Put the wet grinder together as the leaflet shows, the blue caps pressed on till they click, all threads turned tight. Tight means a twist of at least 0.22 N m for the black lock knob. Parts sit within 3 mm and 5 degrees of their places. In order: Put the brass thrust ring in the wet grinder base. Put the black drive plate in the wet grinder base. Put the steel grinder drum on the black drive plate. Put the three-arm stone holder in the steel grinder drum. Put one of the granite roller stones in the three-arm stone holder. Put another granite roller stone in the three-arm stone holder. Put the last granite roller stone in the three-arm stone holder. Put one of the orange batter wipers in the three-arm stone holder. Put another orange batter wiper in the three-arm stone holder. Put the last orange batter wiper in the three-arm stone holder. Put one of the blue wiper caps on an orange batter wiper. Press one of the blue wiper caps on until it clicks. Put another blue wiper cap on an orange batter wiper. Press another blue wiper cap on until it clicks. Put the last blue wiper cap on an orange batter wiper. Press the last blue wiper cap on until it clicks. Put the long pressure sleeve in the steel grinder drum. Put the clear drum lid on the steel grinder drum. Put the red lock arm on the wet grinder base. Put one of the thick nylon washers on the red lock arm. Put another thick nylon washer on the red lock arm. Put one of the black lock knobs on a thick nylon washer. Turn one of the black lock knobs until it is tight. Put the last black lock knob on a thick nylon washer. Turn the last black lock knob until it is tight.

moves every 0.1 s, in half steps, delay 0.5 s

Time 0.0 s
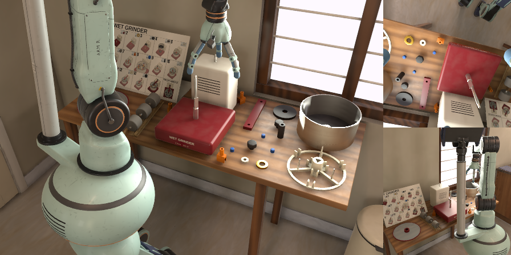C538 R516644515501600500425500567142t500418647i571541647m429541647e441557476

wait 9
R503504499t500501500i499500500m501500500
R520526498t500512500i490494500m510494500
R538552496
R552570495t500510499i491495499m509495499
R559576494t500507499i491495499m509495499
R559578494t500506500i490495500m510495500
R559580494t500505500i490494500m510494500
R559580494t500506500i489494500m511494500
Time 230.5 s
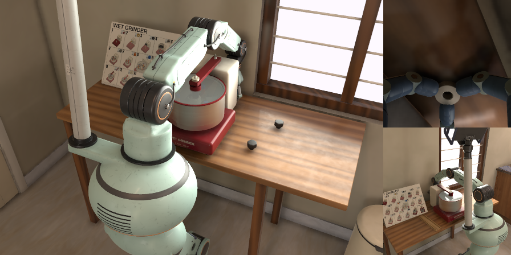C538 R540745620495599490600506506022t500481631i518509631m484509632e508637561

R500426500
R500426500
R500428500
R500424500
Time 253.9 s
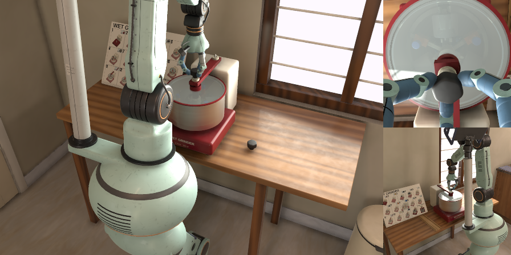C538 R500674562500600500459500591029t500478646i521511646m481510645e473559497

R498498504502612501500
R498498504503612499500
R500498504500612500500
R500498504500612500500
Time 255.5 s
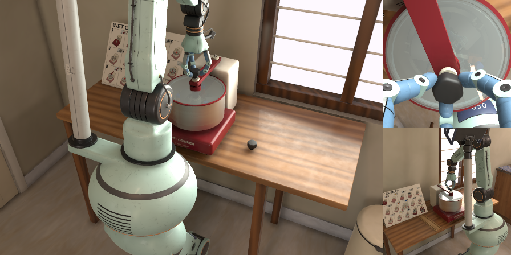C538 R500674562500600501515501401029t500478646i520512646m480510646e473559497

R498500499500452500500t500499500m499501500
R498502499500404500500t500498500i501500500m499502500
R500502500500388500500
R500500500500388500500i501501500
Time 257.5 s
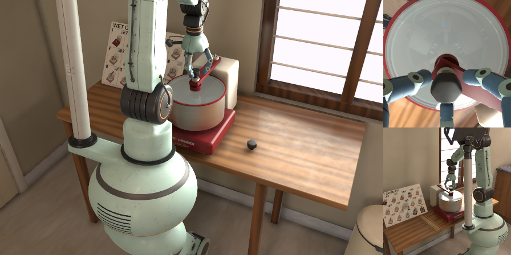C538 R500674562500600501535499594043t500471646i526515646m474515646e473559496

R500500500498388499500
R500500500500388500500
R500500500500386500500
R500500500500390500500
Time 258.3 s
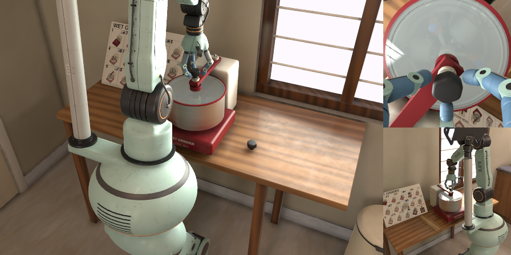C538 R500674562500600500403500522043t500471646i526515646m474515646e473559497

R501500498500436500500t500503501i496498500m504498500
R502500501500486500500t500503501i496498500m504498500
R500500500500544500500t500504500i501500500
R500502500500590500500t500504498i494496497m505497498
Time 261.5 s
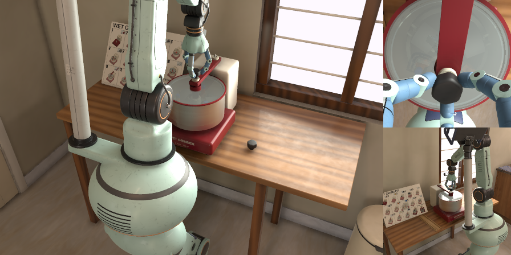C538 R500674562500600500556500417029t500477646i519511646m481511645e473559497

hold
R500500500500500500500t500499500
R500500500500492500500t500499500i502501500m498501500
R501500498500452500500t500499500i502501500
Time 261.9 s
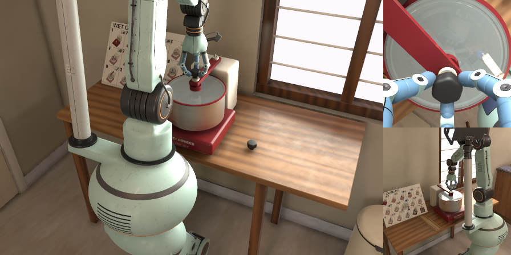C538 R500674562501600500481500402033t500476646i521512646m479512646e473559497

R501500498500410500500t500498500i502501500m498501500
R500500500500392500500
R500500500500390500500
R500500500500390500500
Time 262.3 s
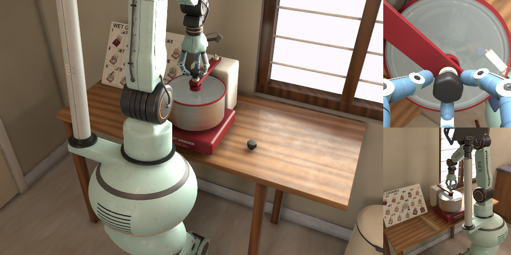C538 R500674562500600500478500402038t500472646i524514646m477514646e473559497

R500500500500388500500t500500501m499500501
R500500500500386500500
R500500500500388500500
R500500500500388500500
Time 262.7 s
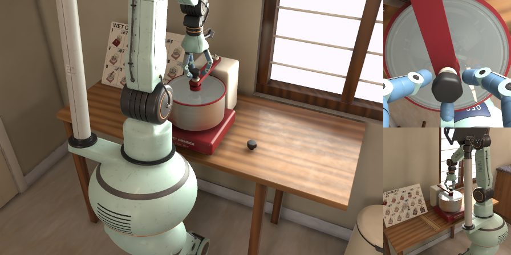C538 R500674562500600500543500410043t500471646i525515646m475515646e473559496

R500500500500390500500
R500500500500390500500
R500500500500388500500
R500500500500388500500
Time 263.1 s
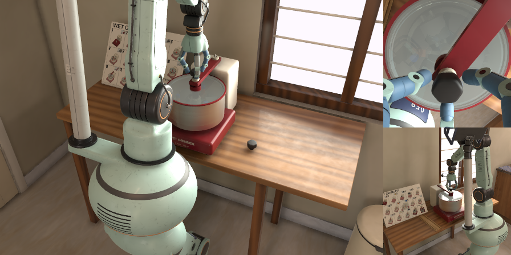C538 R500674562501600501596500473044t500470647i526515646m474515647e473559496

R500500500500388500500
R500500500498388499500
R500500500498388499500
R500500500500386500500
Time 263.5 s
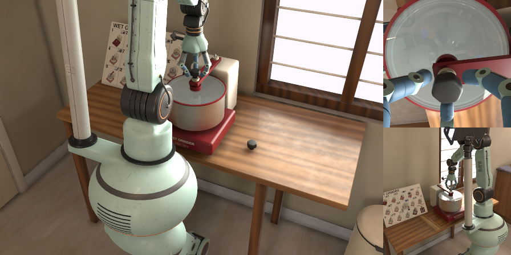C538 R500674562500600501584499554044t500470647i526515646m474515647e473559496

R500500500500388500500
R498500499500390500500
R498502499500390500500
R500502500500388500500
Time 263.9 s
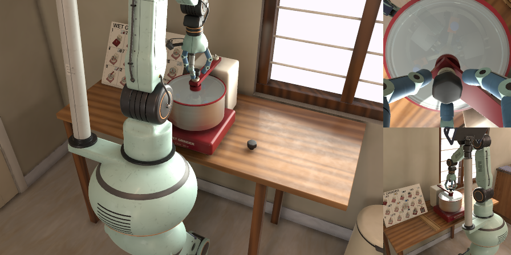C538 R500674562501600500515500599044t500470647i526515646m474515647e473559496

R500500500500386500500
R500500500500390500500
R500500500500390500500
R500500500500388500500
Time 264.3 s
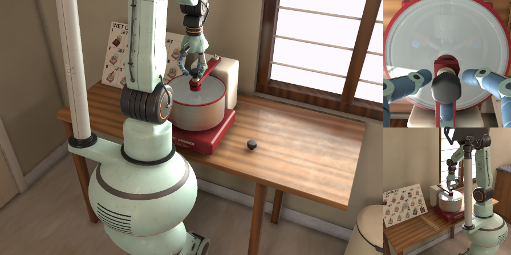C538 R499674561500600501428500569044t500470647i526515646m474515647e473559496

R500500500501388498500t500506500i496498501m505497500
R500500500501388498500
R500500500500396500500t500506500i496498500m505497500
R500500500500436500500t500502499i497498499
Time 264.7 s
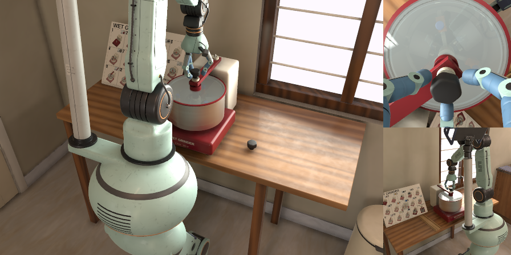C538 R500674561500600500400500501044t500470647i526515646m474515647e473559497

R501500498500486500500t500506498i493496497m507496497
R499500497500544500500t500513494i484491492m516491492
R498500499500590500500t500520490i477487487m523487486
R500498500500608500500t500521489i476487486m524487485
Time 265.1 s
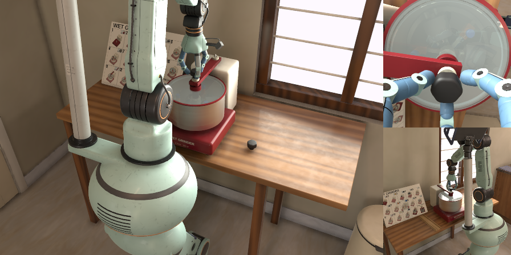C538 R500674562500600501440501420035t500475647i522513647m478512647e473559497

R500498500500612500500t500521490i476487486m523486486
R499498497500614500500
R499498497500612500500
R499498497500612500500m523486485
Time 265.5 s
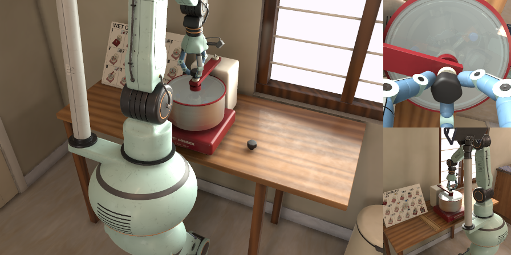C538 R500675561501600501429501430030t500476646i520511646m481511646e473559496

R499498497500610500500
R499498497500612500500
R499498497500612500500
R498496499500610500500
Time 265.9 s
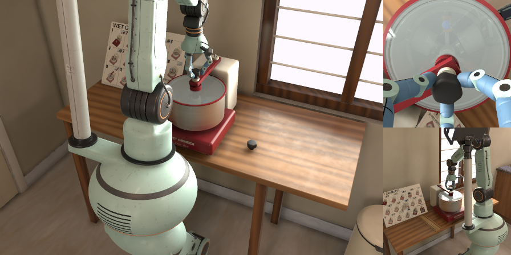C538 R500675562501600501400501507029t500477646i519511646m481511646e473559497

R498496499500612500500
R499498497502612501500
R498496499502612501500
R498496499500614500500
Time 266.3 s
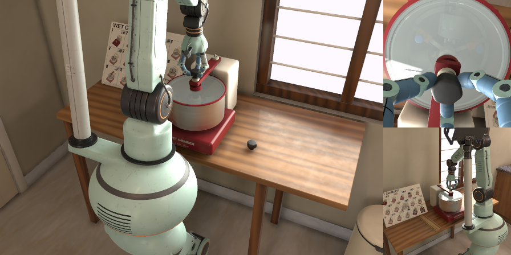C538 R500675562501600500439500580029t500477646i519511646m481511646e473559497

R498496499500610500500
R498496499500612500500i477485486m524484485
R498496499500614500500
R498496499500610500500
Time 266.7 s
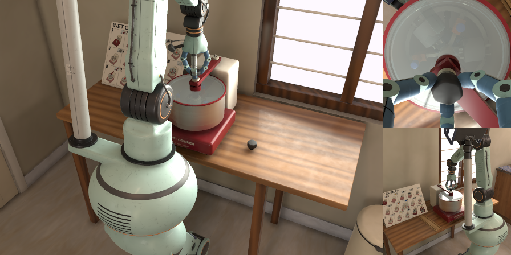C538 R500675562501600501520499598029t500478646i519512646m481511646e473559497

R498496499502612501500
R498496499502614501500
R498496499500614500500
R498496499500610500500
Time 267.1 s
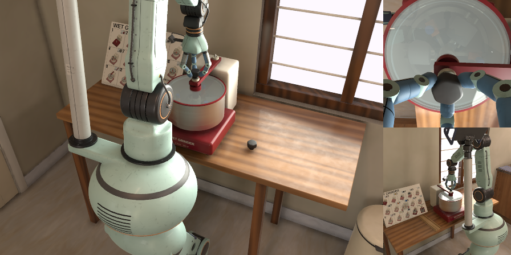C538 R500675562501600500587499550029t500478646i519512646m481511646e473559497

R498496499500612500500
R498496499500612500500
R498496499500612500500t500515493i481490490m517487490
R498496499500612500500t500505498i493496497m506496497
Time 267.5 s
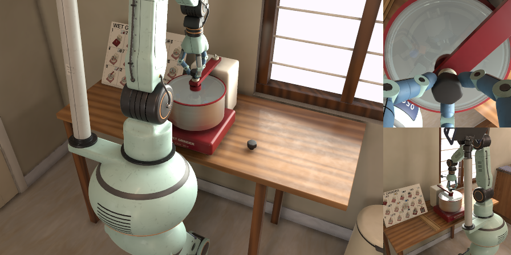C538 R500675561500600501595500467029t500478646i520511646m481511646e473559497

R500496500500602500500t500499500i501501500m499501500
R500496500500566500500t500497500i502502500m497502500
Rt500496500i504503500m496502500
R500498500500504500500
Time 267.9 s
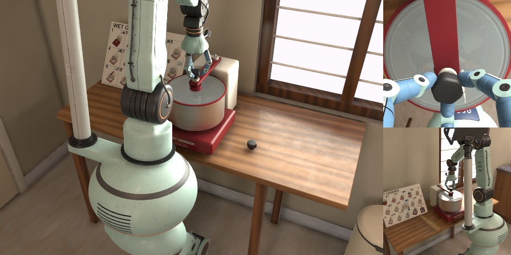C538 R500675561500600500537500407029t500477646i520511646m481511646e473559497

R500500500m497502500
Rt500499500i501501500m497501500
R500500500500492500500t500499500i501501500
R500500500500452500500t500499500
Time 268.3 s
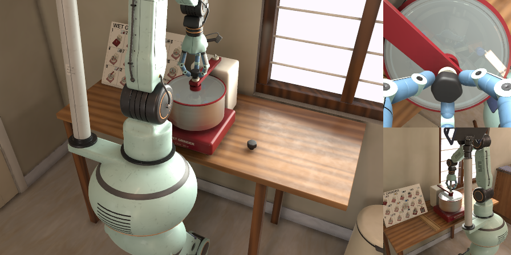C538 R500674561500600500478500402035t500474646i522512646m479513646e473559497

R500500500500410500500t500499500
R500500500500392500500
R500500500500390500500
R500500500500386500500
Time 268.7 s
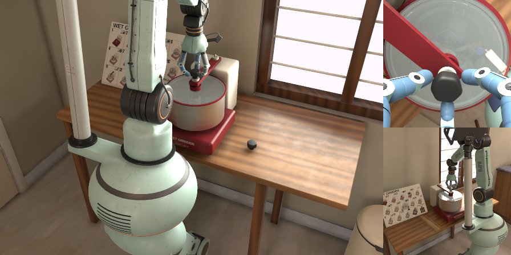C538 R500674561500600500479500402041t500471646i525514646m475514646e473559496

R500502500500388500500
R500502500500388500500
R500500500500390500500
R500500500500388500500
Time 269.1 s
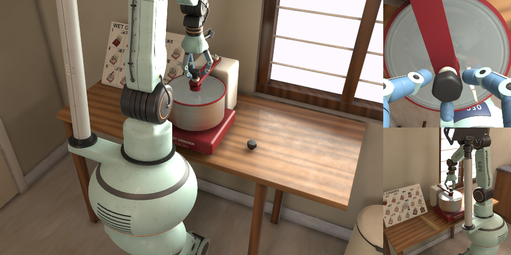C538 R500674561500600500543500410043t500470647i526515646m475515646e473559496

R500500500500388500500
R500500500500388500500
R500500500500388500500
R500500500500388500500
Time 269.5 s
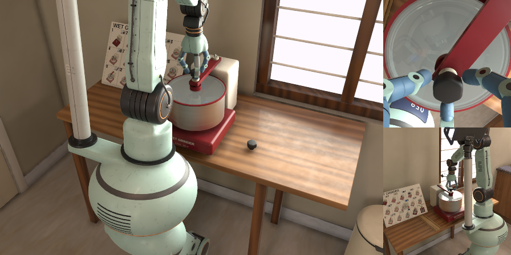C538 R500675561501600500596500474043t500470647i526515646m474515646e473559497

R500500500500388500500
R500500500500388500500
R500500500498388499500
R500500500498388499500
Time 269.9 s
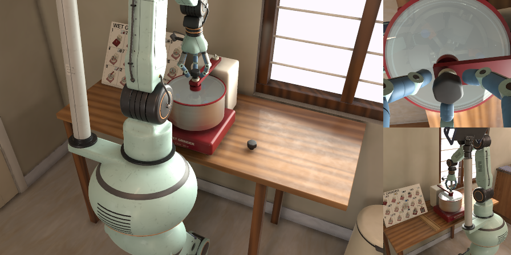C538 R500675561501600501584499555043t500470647i526515646m474515646e473559496

R501500503500390500500
R502500501500388500500
R500500500500388500500
R498500499500388500500
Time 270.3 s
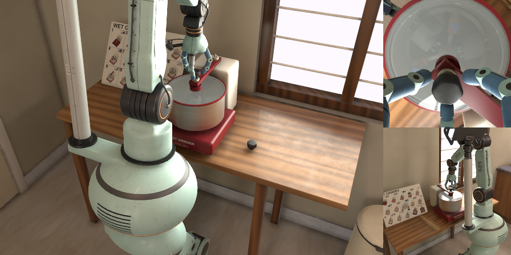C538 R500675561500600501513499599043t500470647i526515646m474515646e473559496

R500500500500388500500
R500500500500388500500
R500500500500386500500
R500500500500386500500
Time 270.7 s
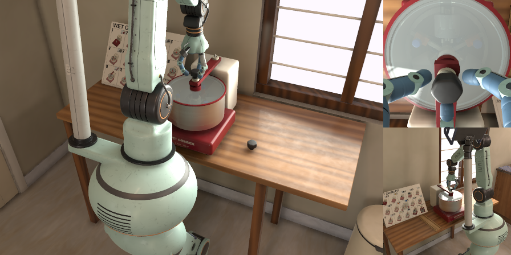C538 R500675562500600500435500576043t500470647i526515646m474515646e473559497

R500500500500390500500t500506500i496498500m504498500
R500500500501388498500t500512500i490495500m509495500
R500500500501396498500m509495500
R500500500500436500500t500506497i491495496m509495496
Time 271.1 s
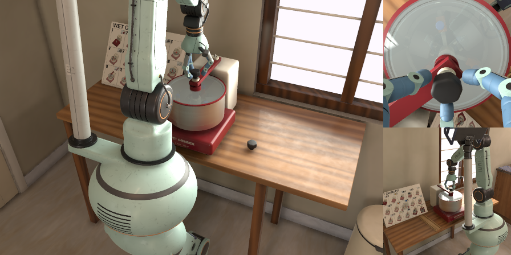C538 R500675562500600500400500500043t500470647i526515646m474515646e473559497

R498502499500484500500t500518489i478486485m523488485
R498502499500544500500t500529481i467479473m534481473
R500500500500590500500t500530481i466480472m534481473
R500498500500608500500i465480472m534480473
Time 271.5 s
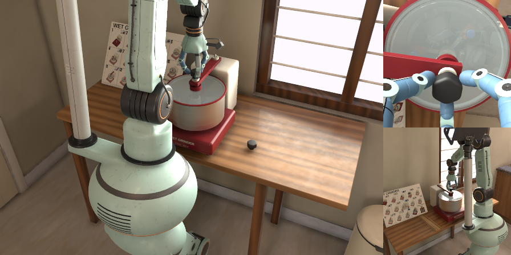C538 R500675562501600501433501426032t500476647i521513647m479512647e473559497

R500498500500610500500t500530482
R500498500500612500500
R498496499500614500500
R498496499500612500500
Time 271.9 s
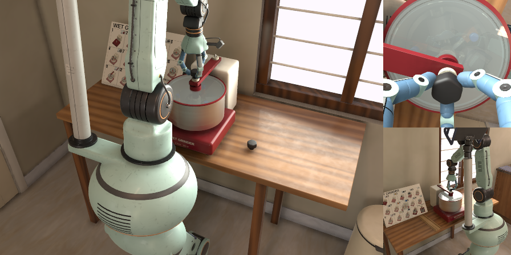C538 R500675562501600501429501430029t500477646i520511645m481511645e473559497

R498498499500612500500
R498496499500610500500
R498496499502612501500
R498496499502610501500
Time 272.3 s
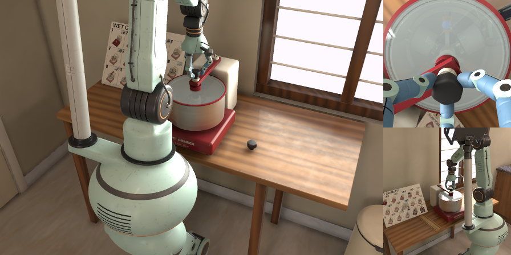C538 R500675562501600500400501506028t500478645i519511645m481511645e473559497

R498496499500610500500
R498496499500614500500
R498496499500612500500
R498496499500610500500
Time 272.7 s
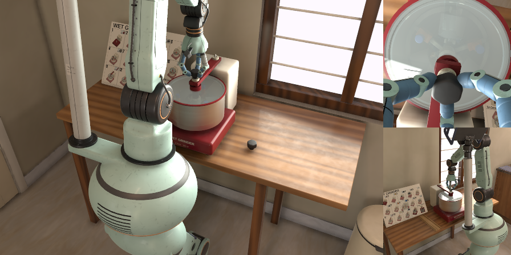C538 R500675562501600500439500579028t500478645i519511645m481511645e473559497

R498496499500610500500
R498496499500612500500
R498496499500612500500
R498496499502614501500
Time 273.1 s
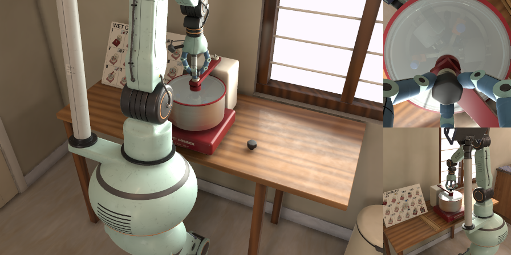C538 R500675562501600500519500598028t500478645i519511645m481511645e473559497

R498496499502610501500
R499496502500612500500
R499496502500612500500
R500496500500612500500t500529482i465479472m533478473
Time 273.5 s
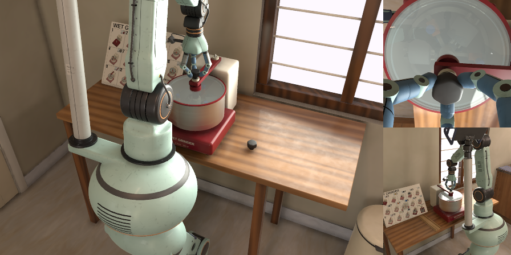C538 R500675561500600500586500551028t500478645i519511645m481511645e473559497

R500496500500610500500
R499496502500602500500
R499496502500594500500
R500496500500584500500
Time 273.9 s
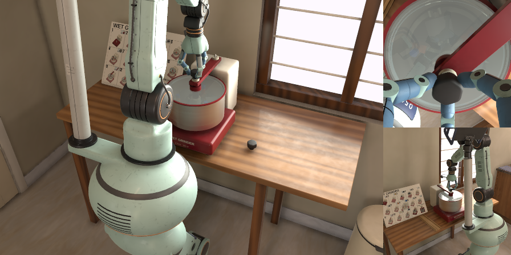C538 R500675561500600500595500469028t500478645i520511645m481512645e473559497

R502496501500574500500i462482471m530476473
R502496501500560500500
R502496501500550500500i460484471m528474474
R502496501500540500500
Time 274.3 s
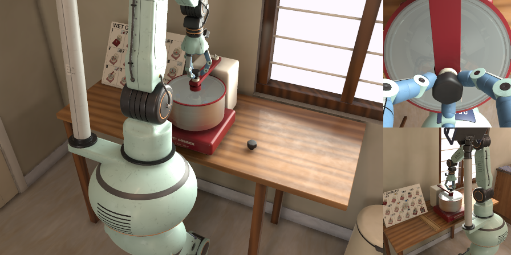C538 R500675561500600500545500411028t500478645i521509645m483513645e473559497

R503496499500528500500
R503496499500516500500i460485471m527473474
hold
hold
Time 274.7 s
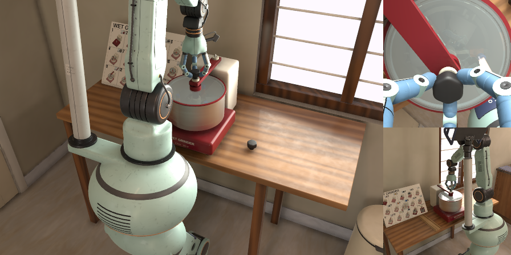C538 R499675562500600501496501400029t500478645i523508645m485513644e473559497

hold
hold
hold
hold
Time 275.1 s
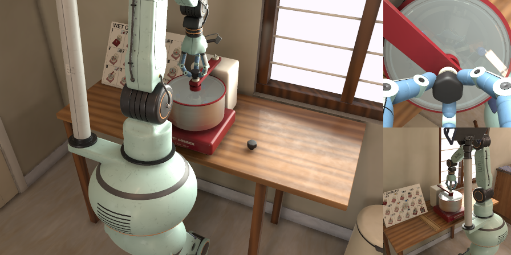C538 R499675562500600501479501402029t500478645i522509645m483512645e473559497

Rt500522489i472487483m524482483
Rt500507497i491496496m508494496
R500496500t500499500i501500500m499501500
Rt500497500i503501500m498501500
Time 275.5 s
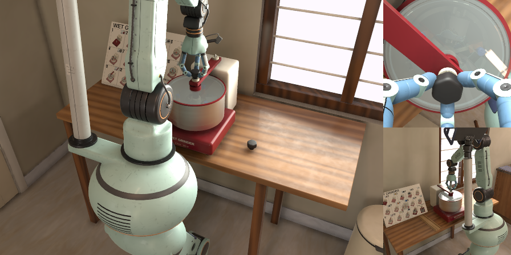C538 R500675562500600501479501402028t500478645i520511645m482511645e473559497

Rt500497500m498501500
R500498500i501501500
hold
hold
R500500500500490500500i501501500m498501500
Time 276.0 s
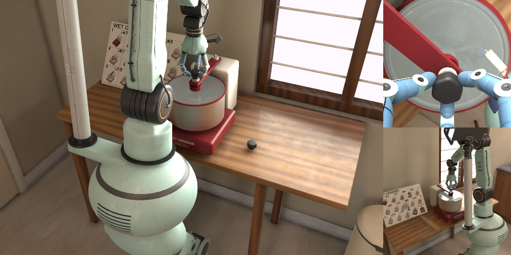C538 R500675562500600501479501402033t500476646i522512646m480512645e473559497

R500500500500454500500t500498501i502501501m497501501
R500500500500420500500i502502501m497502501
R500502500500406500500t500498501m497501501
R500502500500404500500t500498500
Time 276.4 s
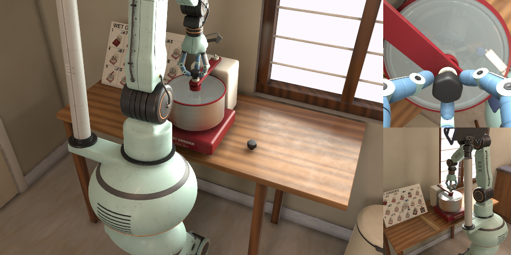C538 R500675562500600501478501402036t500473646i523512645m478513645e473559497

R500500500500402500500i501501500
R500500500500400500500t500508500i494497500m506497500
R500500500500400500500t500504499i495497499m505498499
R500500500500414500500t500515494i481489491m519489491
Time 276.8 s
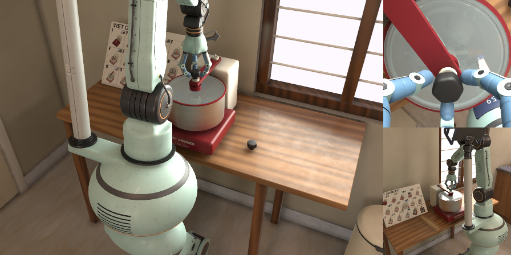C538 R500675562500600501511501401040t500472646i525513646m476514646e473559497

R500500500500448500500t500505500i501500500m504498500
R500500500500484500500t500506498i492493497m509497497
R500500500500510500500t500518492i478483487m525490487
R500500500500526500500t500530482i464475472m538482472
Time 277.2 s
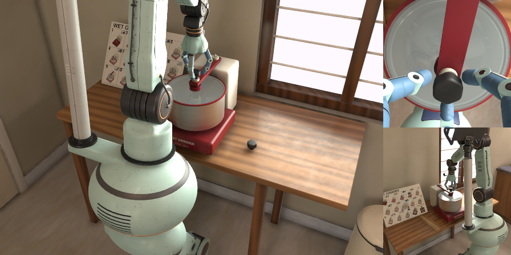C538 R500675562500600500576500434040t500472647i524514646m475514647e473559497

R500500500500536500500t500531481i463475469m539481470
R502500501500540500500t500526485i467479476m532483477
R502498501500534500500t500527484i464479473m532481475
R501498503500526500500t500530482i460480469m533478472
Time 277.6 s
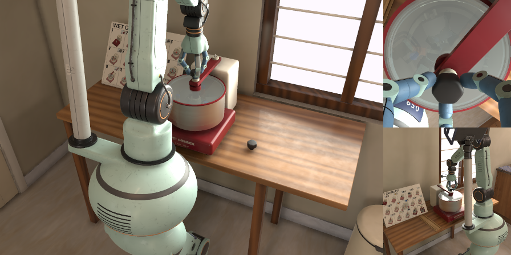C538 R500675562500600500595500470032t500477646i520515646m478510646e473559497

Ri458482469
Ri458483470m531476473
hold
hold
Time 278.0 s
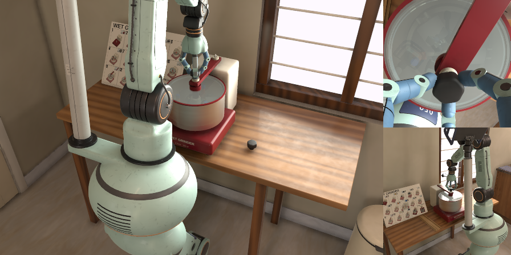C538 R499675561500600500585500448029t500478645i522510646m483513645e473559497

Ri458484470m530475473
hold
hold
hold
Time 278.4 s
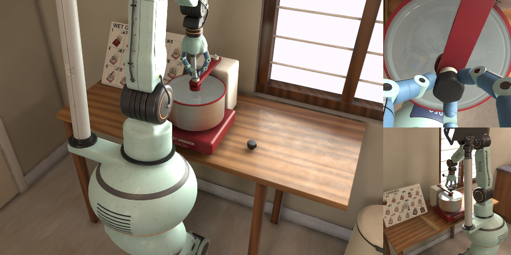C538 R499675561500600500579500439028t500478645i523509646m485513645e473559497

Rt501529483m530476474
Rt500515493i478491489m516487490
R503498503500502500500t500499500i500500501m501500500
Rt500498500i502501500m498501500
